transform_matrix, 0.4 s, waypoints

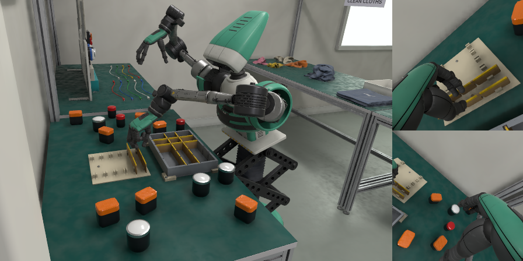R 424 -197 337, 0 0 -100, 100 0 0, 96, tips 15 -12 123, 21 106 124, 4 106 125, -13 107 122, -28 104 102. L 570 62 77, -1 1 -100, -100 9 1, 13, tips 15 -33 124, 24 -60 125, 7 -61 125, -10 -40 66, -21 -39 59. Camera 864 1050 590, -43 -81 -40, -89 45 5
right matrix: 0.000 1.000 -0.002 0.424 1.000 0.000 0.000 -0.197 0.000 -0.002 -1.000 0.337; gripper: 0.096; thumb: 0.015 -0.012 0.123; index: 0.021 0.106 0.124; middle: 0.004 0.106 0.125; ring: -0.013 0.107 0.122; little: -0.028 0.104 0.102
left matrix: -0.089 -0.996 -0.005 0.570 -0.996 0.089 0.010 0.062 -0.010 0.006 -1.000 0.077; gripper: 0.013; thumb: 0.015 -0.033 0.124; index: 0.024 -0.060 0.125; middle: 0.007 -0.061 0.125; ring: -0.010 -0.040 0.066; little: -0.021 -0.039 0.059

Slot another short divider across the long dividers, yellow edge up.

right matrix: 0.000 1.000 -0.002 0.423 1.000 0.000 0.000 -0.197 0.000 -0.002 -1.000 0.337
left matrix: -0.089 -0.996 -0.004 0.570 -0.996 0.089 0.010 0.062 -0.009 0.005 -1.000 0.048; gripper: 0.012; index: 0.023 -0.060 0.125
